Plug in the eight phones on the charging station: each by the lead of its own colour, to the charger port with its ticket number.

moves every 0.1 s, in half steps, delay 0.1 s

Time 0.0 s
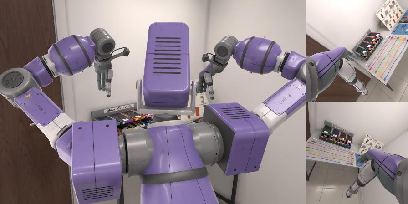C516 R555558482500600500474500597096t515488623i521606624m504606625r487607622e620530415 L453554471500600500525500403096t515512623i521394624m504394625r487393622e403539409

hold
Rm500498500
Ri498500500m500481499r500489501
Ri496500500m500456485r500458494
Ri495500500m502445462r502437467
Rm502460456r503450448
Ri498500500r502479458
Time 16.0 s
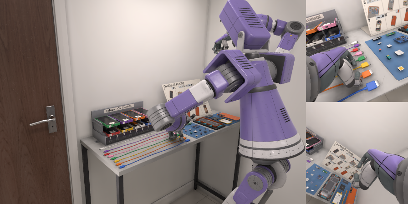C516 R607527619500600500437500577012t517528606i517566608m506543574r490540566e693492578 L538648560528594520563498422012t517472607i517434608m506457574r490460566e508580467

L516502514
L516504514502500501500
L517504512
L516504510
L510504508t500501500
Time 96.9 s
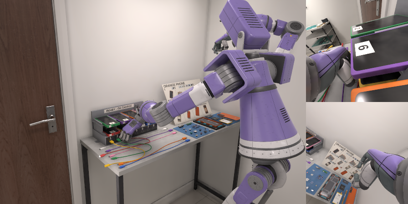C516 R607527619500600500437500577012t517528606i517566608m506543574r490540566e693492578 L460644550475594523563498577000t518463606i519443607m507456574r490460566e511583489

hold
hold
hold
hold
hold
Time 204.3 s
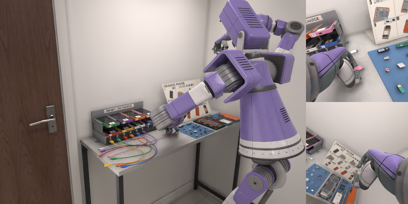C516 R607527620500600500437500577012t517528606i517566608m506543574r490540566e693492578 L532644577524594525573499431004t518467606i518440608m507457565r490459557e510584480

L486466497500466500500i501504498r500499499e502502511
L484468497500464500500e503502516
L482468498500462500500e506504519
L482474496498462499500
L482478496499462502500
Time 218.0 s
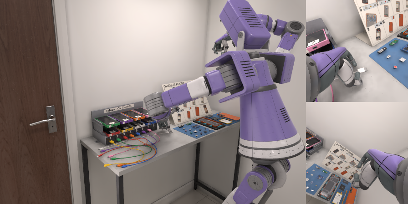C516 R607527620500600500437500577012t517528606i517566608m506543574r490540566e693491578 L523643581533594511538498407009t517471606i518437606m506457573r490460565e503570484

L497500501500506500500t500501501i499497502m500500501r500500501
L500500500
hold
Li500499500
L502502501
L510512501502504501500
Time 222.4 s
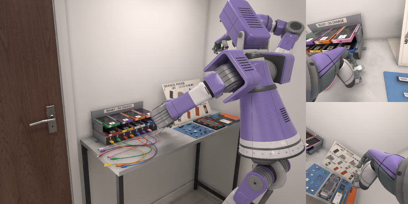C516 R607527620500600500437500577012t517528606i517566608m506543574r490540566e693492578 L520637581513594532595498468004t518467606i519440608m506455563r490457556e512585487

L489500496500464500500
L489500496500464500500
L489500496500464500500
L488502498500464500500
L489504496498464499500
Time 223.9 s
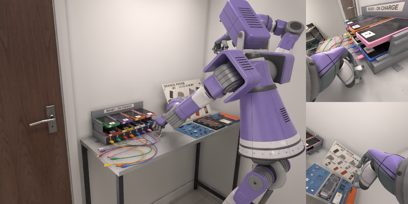C516 R607527620500600500437500577012t517528606i517566608m506543574r490540566e693492578 L508642581480594528579499561004t518467606i519440608m506455563r490457556e529593510

L497506501
hold
hold
hold
L493500508502498501500
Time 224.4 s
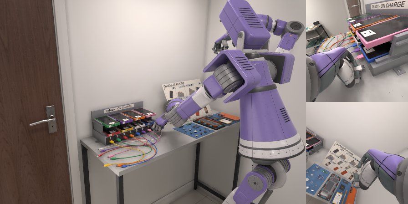C516 R607527619500600500437500577012t517528606i517566608m506543574r490540566e693492578 L508644581479594527577499564004t518467606i519440608m506455563r490457556e529593511

L486500516504494501500
L486500516
L492500512
L495500509500498500500
L496498505500494500500
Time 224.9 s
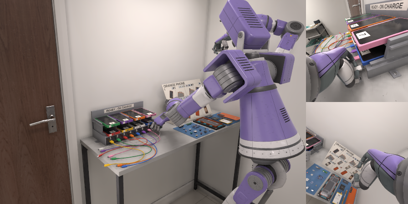C516 R607527619500600500437500577012t517528606i517566608m506543574r490540566e693492578 L505644584478594528575498567004t518467606i519440608m506455563r490457556e531592514

L496498505t501497499i501505497
Lt501496498i500506496
Lt502495498i501507496
Lt502494498i501508496
Lt502493497i502509495m500500499
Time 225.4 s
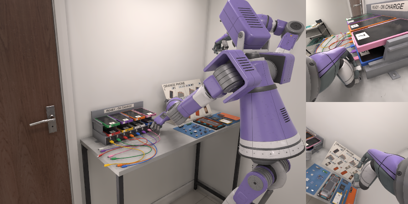C516 R607527619500600500437500577012t517528606i517566608m506543574r490540566e693492578 L505643585477593527573498568004t518467606i518440608m506455563r490457556e531592515

hold
hold
hold
hold
L497502503500498500500t502487494i503514492m500500501
L496502505500496500500t503481490i504519487e499492510
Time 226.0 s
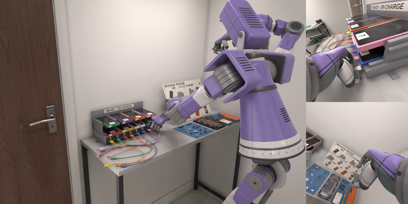C516 R607527619500600500437500577012t517528606i517566608m506543574r490540566e693492578 L505643585477593527573498568004t518467606i518440608m506455563r490457556e532592515

L495500507499494502500t503480489
L493498508500494500500i505520486
L490498509500494500500m500500499
L490500511500494500500
L489500513
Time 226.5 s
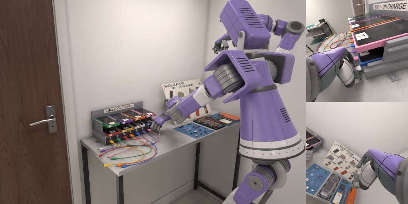C516 R607527619500600500437500577012t517528606i517566608m506543574r490540566e693492578 L504643586475593526569499572004t516467606i518440608m506455563r490457556e533590518

L490500511500496500500
L488498511502496501500
hold
L491498507500498500500t507479489
hold
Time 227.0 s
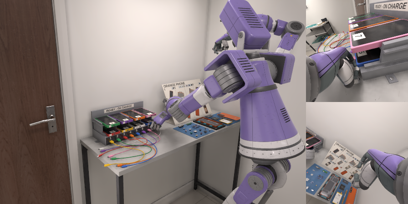C516 R607527619500600500437500577012t517528606i517566608m506543574r490540566e693492578 L503644587475594525567499574004t515467606i518441607m506455562r490457556e534589520

hold
L494498504t505484492i503516491
L495498502502502501500t502494498i501506498
L496498501500508500500t500501500i499500500
L496498499499514497500t500502500i499499500
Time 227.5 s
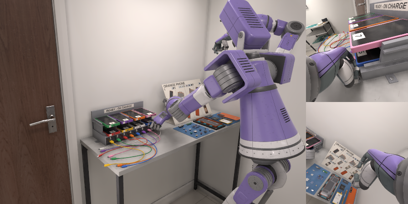C516 R607527619500600500437500577012t517528606i517566608m506543574r490540566e693492578 L503644587475593525569499573004t515467606i518440608m506455562r490457556e533590519

L503500491499518497500t500502500i500498499
L512504483499518497500t500502500i500498499
L519506475499512497500i500498500
L522508474t500501500i499497501
L514506484m500500501
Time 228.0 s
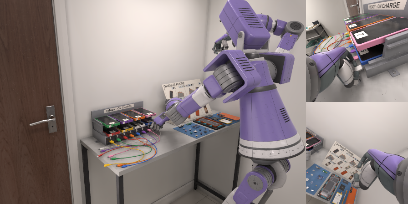C516 R607527620500600500437500577012t517528606i517566608m506543574r490540566e693492578 L506644583480594527577498564008t515470607i518438607m506455562r490457556e530593512

Lt502500500m500501505r500502504
L501500498m500502507r500503506
Lm500502508r500503507
Lt501500500m500500506r500501505
Lt501497500i500503500m500499505r500500504
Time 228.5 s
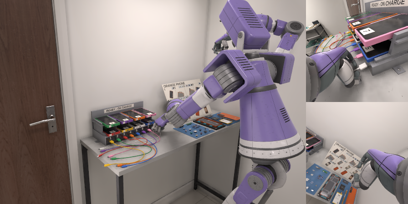C516 R607527619500600500437500577012t517528606i517566608m506543574r490540566e693492578 L508645581480594527577498564008t517470607i518436608m506457572r490460564e530593511

L499500502t501495500i501505500
L499500504i501505500
L497500503t500497500i500504500
Li500503500
L497500501t500498500
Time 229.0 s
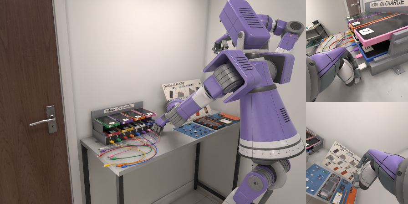C516 R607527620500600500437500577012t517528606i517566608m506543574r490540566e693492578 L507645582480594527577498564001t518465607i518442608m506456574r490460566e530593511

L499500504t500498500
L498498506500496500500t501498498i501504498m500500499r500500499
L495498507500492500500t500500499i500500499m499500500r500500501
L492500510502490501500t500499499i500503499r499500500
L489498513502486501500t501496498i501505498m500500498r500500498
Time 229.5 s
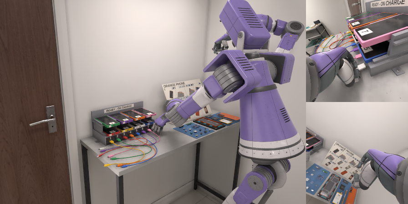C516 R607527619500600500437500577012t517528606i517566608m506543574r490540566e693492578 L507645583479594526574498567000t517464606i519444607m506456574r490460566e531593514

L487498514500484500500t502493496i501508496m501500497r500500497
L485498518502484501500m500500497r500500497
L485498518502486501500t504494498m500500497r500500497
L488498517500490500500i501506497m500500497r500500497
Lt506496500i501506498m500500497r500500497
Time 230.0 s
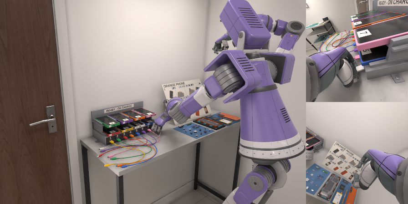C516 R607526619500600500437500577012t517528606i517566608m506543574r490540566e693492578 L505645584475594524565498576000t512461603i519445607m506456570r490460562e534591519

L490498516t506497500i501505498m500500497r500499497
Lm500500497r500499497
Lt507498501i501505498m500500497
Lt506499501r500499498
L495498509500508500500t505502502i500501499m500500501r500500501
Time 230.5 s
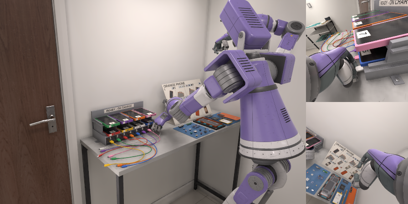C516 R607526619500600500437500577012t517528606i517566608m506543574r490540566e693492578 L505645584475594523564498577000t511461603i519444607m506456565r490459558e535591520

L498498506500516500500t505507503i499495500m500500506r500501505
L501500503500518500500t505510502i499491500m500500509r500503507e481500481
L503500499500516500500t505511503i499491500r500501506
Lt506511503m500500503r500500504
L501500498t505506502m500500501
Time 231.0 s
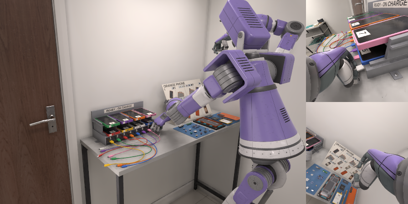C516 R607527620500600500437500577012t517528606i517566608m506543574r490540566e693492578 L505645584478594527573498568012t517472606i518435607m506456574r490460565e531592515

Lt501501500
Lt500498500i500499501
L500500500t499498499
hold
Rt500502500i500499500 L503488499
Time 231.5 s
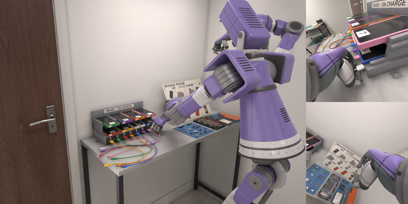C516 R607527619500600500437500577012t517528606i517566608m506543574r490540566e693492578 L506645584478594526573498568013t518473606i517433608m506456574r490460566e531592515

Rt501506498i501495498m500500498r500500499 L507470492500502500500
Rt500502499i500498499m500501500r500499500 L512452483500506500500i500501500
Rt500505498i501495498m500500498r500500498 L519444475500512500500
Rt500499501i500500501m500500501r500500501 L523438476500516500500e448464473
Rt500498501i500501501 L520428467500520500500e414416474
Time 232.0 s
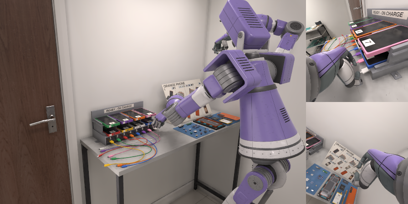C516 R607527619500600500437500577005t518533605i518562606m506543573r490540565e693492578 L509634580479594528577498564012t518472606i518434608m506456574r490460566e524589509

L512418453498524499500e404392467
L503422444496528499500e421406452
L494418439498532499500e436426435
Rt500499500 L486420438498532499500e449442421
L479422440498532499500e458446413
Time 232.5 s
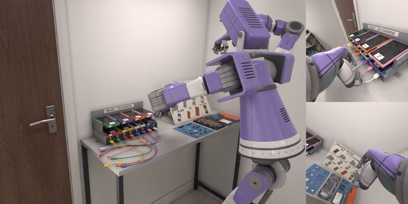C516 R607527620500600500437500577008t518530606i518564607m506543574r490540566e693492578 L510610565487594532592499539012t518472606i518434608m506456574r490460566e503567494

L476420441500534500500e467444406
L477422439500534500500e474444398
L475422438498534499500e484442393
L477424439498532499500e496444391
L478426442500532500500
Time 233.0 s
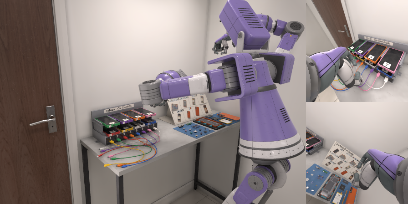C516 R607527619500600500437500577009t518530606i518564607m506543574r490540566e693492578 L504589548497594534600500509012t518472606i518434608m506456574r490460566e497551467

L480432449500528500500
L482446460500522500500
L488462473500516500500
L494480485500510500500
hold
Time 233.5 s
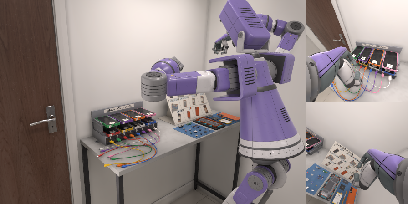C516 R607527619500600500437500577009t518530606i518564607m506543574r490540566e693492578 L500577539503594534600500490012t518472606i518434608m506456574r490460566e501544448

L498500499
hold
hold
B500501500
B500503500
B500505500
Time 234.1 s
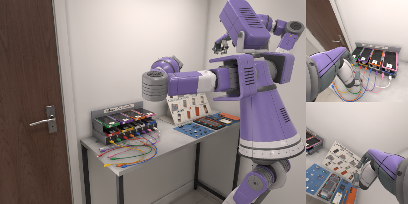C516 R607527619500600500437500577009t518530606i518564607m506543574r490540566e693492578 L500576539504594534599500490012t518472606i518434608m506456574r490460566e501543448

B500508500
B500510500
B500513500
B500515500
B500517500
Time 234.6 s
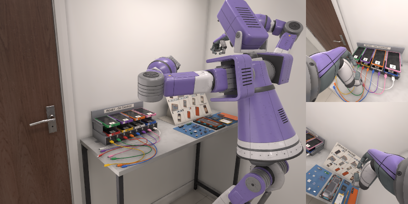C516 R601527615500600500437500577009t518530606i518564607m506543574r490540566e688492574 L494576534504594534599500490012t518472606i518434608m506456574r490460566e496544444

B500519501
B500522501
B500524500
B500526500
B500527500
